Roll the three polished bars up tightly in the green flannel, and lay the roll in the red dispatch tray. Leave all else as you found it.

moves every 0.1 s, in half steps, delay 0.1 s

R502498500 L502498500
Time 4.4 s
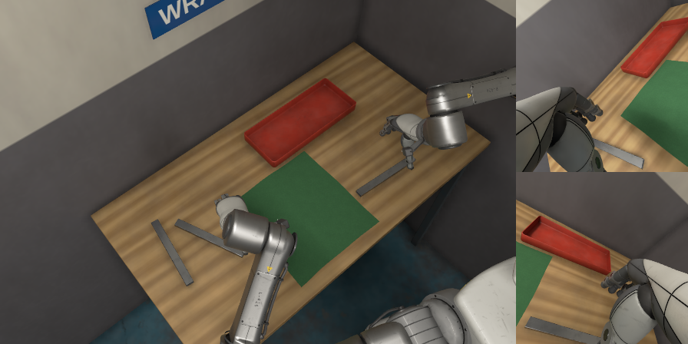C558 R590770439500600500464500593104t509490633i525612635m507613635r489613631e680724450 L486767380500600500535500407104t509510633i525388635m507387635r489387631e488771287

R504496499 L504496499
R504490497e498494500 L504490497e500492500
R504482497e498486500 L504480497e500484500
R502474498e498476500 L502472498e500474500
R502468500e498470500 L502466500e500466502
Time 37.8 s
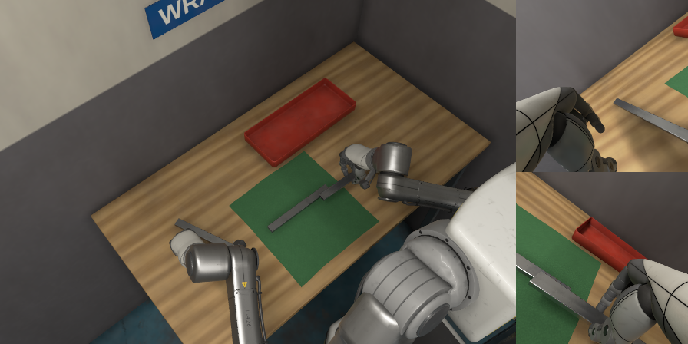C558 R563802437501600501441500581010t515530634i517564636m507548571r489545562e658775399 L459783367500600500563500422025t514478634i516420636m507453580r489456571e504749266

R403504477500496500500t501513497e420472555
R403504475t501513497e412480518
R401504473498496502500t501513497e407484497
R407502474498496502500t501513497e414484491
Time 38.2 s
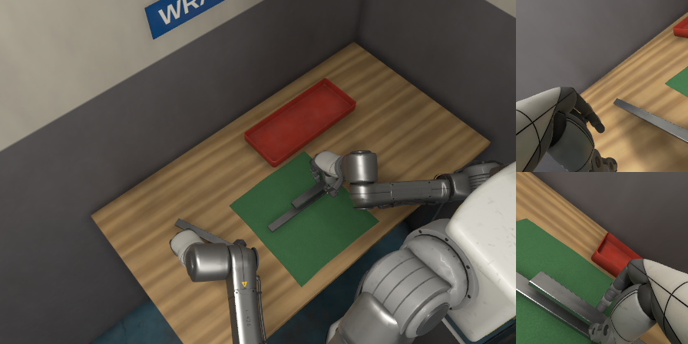C558 R540804432501600501439500579010t515530634i517564636m507549568r489546560e642770410 L459783367500600500563500422025t514478634i516420636m507453580r489456571e504749266

R418500480t501513497e425482491
R438500484500498502500t501513497e441482492
R459500488t501513497
R478500492t501513497
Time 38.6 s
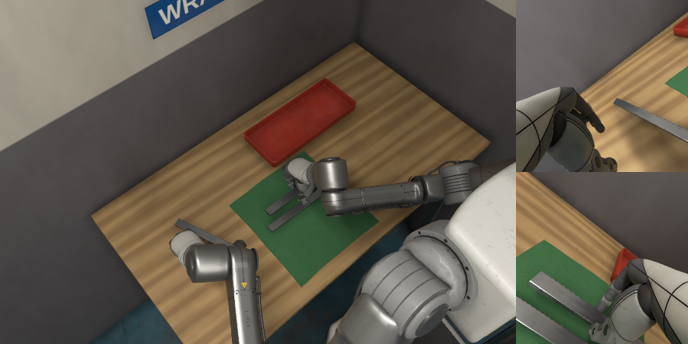C558 R522804427501600500438500578010t515530634i517564636m507549568r489546560e626766408 L459783367500600500563500422025t514478634i516420636m507453580r489456571e504749266

Rt501513497
Rt501513497
Rt501513497
Rt501513496
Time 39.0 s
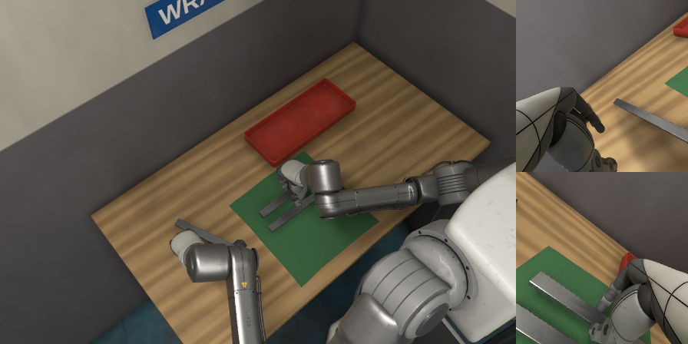C558 R519805426500600500437500578010t515530634i517564636m507549568r489546560e623765407 L459782367500600500563500422025t514478634i516420636m507453580r489456571e504749266

R500500500t501513496
R500508500t501513496e498496509
R500516500t500513497e499494515
R502520502500502500500t500513497e499494516
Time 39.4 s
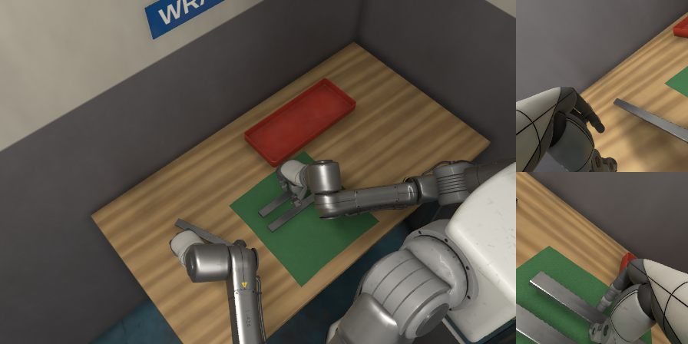C558 R518806426500600500437500578010t515530634i517564636m507549568r489546560e623765408 L459783367500600500563500422025t514478634i516420636m507453580r489456571e504749266

R502518502t500513497e499494513
R502514500t500513497e499496506
R502508500t500513497
R502504500t500513496
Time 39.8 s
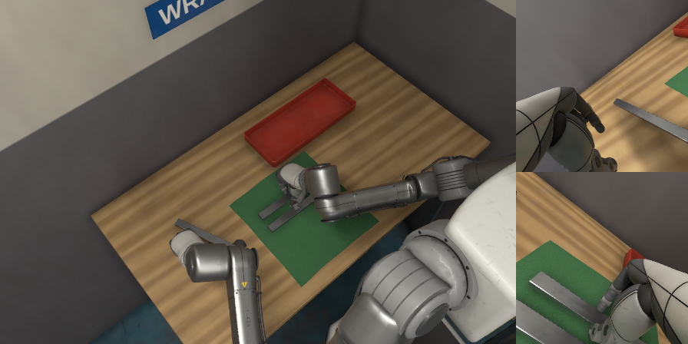C558 R518810427500600501438500578010t515530634i517564636m507549568r489546560e623764410 L459782367500600500563500422025t514478634i516420636m507453580r489456571e504749266

R504502499t500507498i501494498
Rt500501500i500499500
Rt500499500i500501500
hold
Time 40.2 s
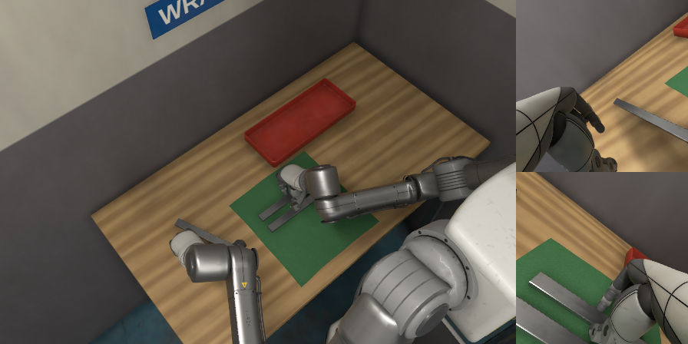C558 R519811427500600500438500578011t515530634i517565636m507549568r489546560e623764410 L459783367500600500563500422025t514478634i516420636m507453580r489456571e504749266

Rt500499500i500501500
Rt500499500
Rt499496500i499504500
Rt499495500i499508499m500498504r500498505
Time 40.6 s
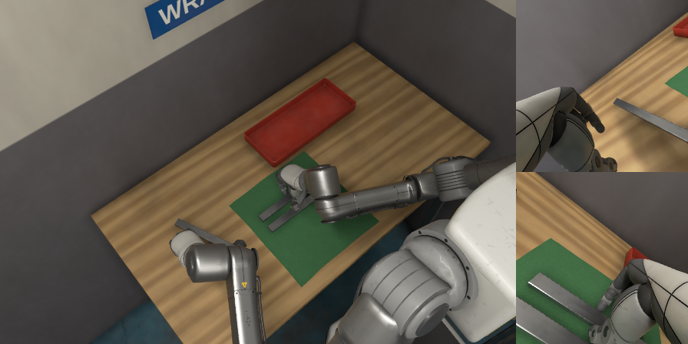C558 R519811427500600500438500578014t515528634i517567636m507549568r489546560e623764410 L459783367500600500563500422025t514478634i516420636m507453580r489456571e504749266

Rt499497500m500499504r500499506
Rt500500499m500499508r500499506
Rt500502500m500500505r500499506
Rt500503500
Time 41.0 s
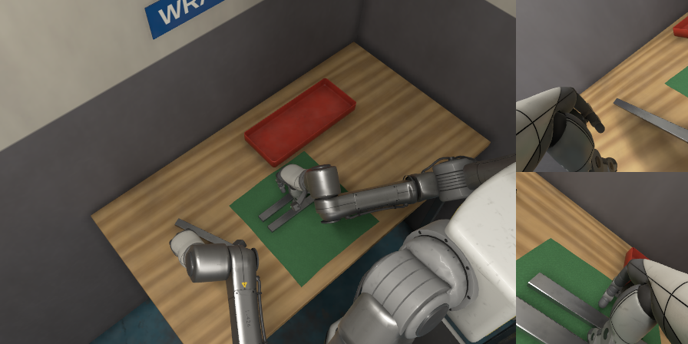C558 R519811427500600500438500578020t514525634i516575635m507547574r489544567e623764410 L459783367500600500563500422025t514478634i516420636m507453580r489456571e504749266

Rm500500502
Rm500500502r500500501
R502498500498500500500m500500502r500500501
R500498500493500497500m500500502
R500496500491500494500m500500502
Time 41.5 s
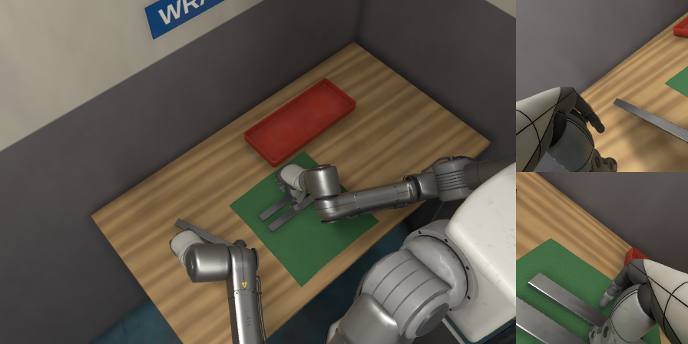C558 R519811427500600500438500578018t515527634i516575635m507547577r489543571e623764410 L459783367500600500563500422025t514478634i516420636m507453580r489456571e504749266

R500494502488500490500m499500502
R500494502485500489500e476484513
R500494502485500489500e475476528
R501492504485500489500e476472532
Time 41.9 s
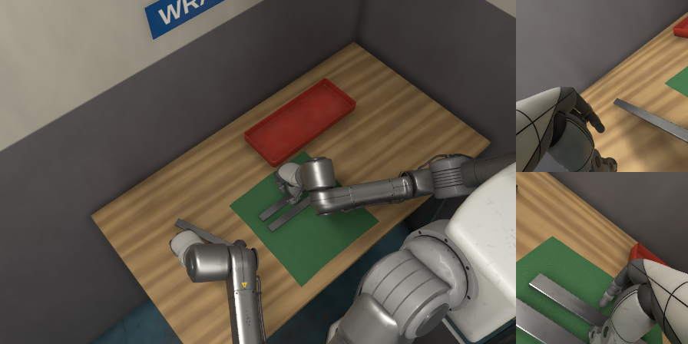C558 R518811427507599491438511578018t515527634i516575635m506546579r489543571e620762411 L459783367500600500563500422025t514478634i516420636m507453580r489456571e504749266

R501494504485500487500e474476522
R504494497485500489500
R510494490488500490500e488488511
R515494483491500494500e499490515
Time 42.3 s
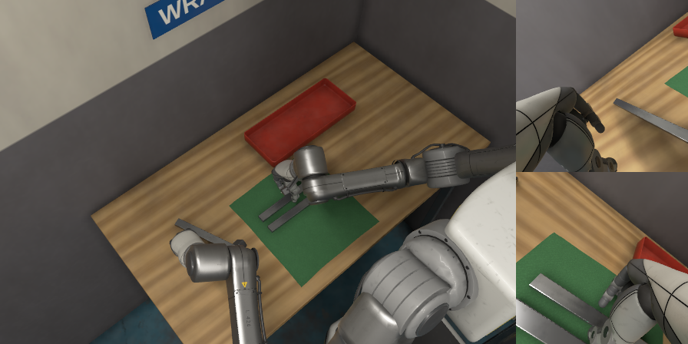C558 R518810427514597482440523576018t515527634i516575635m506546579r489543571e616758416 L459783367500600500563500422025t514478634i516420636m507453580r489456571e504749266

R517496482e507494513
R517498482i500499500e508500509
R513500485
R508500490i500498500
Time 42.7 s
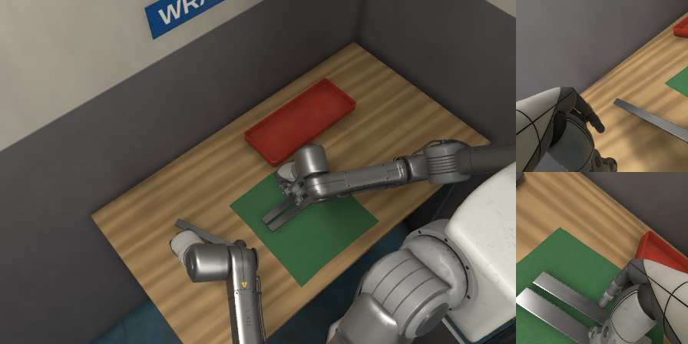C558 R521809423518596477441529575018t515527634i516575635m506547580r489543571e617757418 L459782367500600500563500422025t514478634i516420636m507453580r489456571e504749266

hold
Ri500498500
hold
Ri500498500
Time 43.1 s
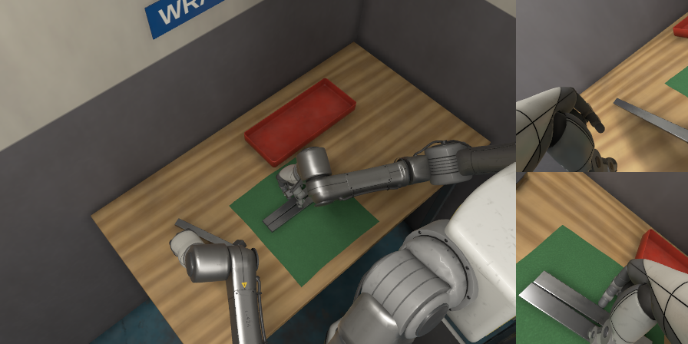C558 R522810422518596477441529575017t515527634i516574636m506547580r489543571e618758418 L459783367500600500563500422025t514478634i516420636m507453580r489456571e504749266

R504488499t500497500i500502500 L504498501500502500500
R504470499t499495500i500505500 L504500507500508500500
R511448506i500505500 L505504513500516500500
R526430519502500502500 L504508522500526500500
R548428535507500505500e539488549 L505512525500532500500
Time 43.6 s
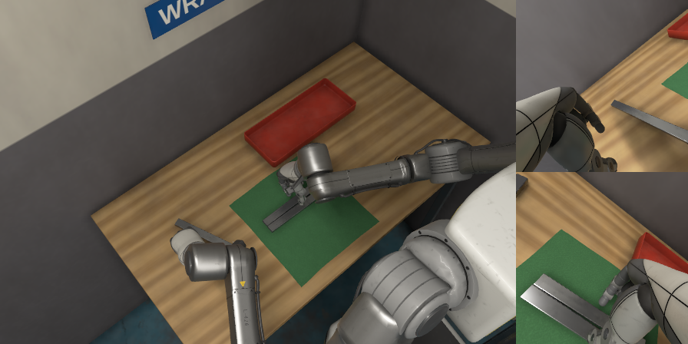C558 R523804422518596477441529575024t514523634i517579636m506547580r489543571e618757419 L459783369500600500558500419025t514478634i516420636m507453580r489456571e502748266

R570446551507500507500e566482570 L506512529500536502500
R587466564509500506500e585488566 L508510531500536502500
R591476567509498506500e594494548 L506510529500536500500
R591480567509498506500e595496536 L506512527502536500500
